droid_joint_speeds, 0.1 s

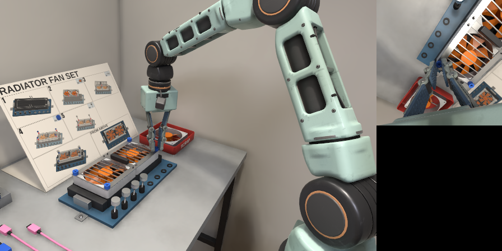R joints 27 32 19 90 -12 60 25, 547 -124 90, 0 0 -100, 50 87 0, 14. Torso joints 235. Base. Camera 54 441 505, 51 -75 -42, -80 -59 9

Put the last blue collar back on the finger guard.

[0.00, 0.00, 0.00, 0.01, 0.00, -0.01, 0.01, 0.78, 0.000, 0.000, 0.000, 0.00]
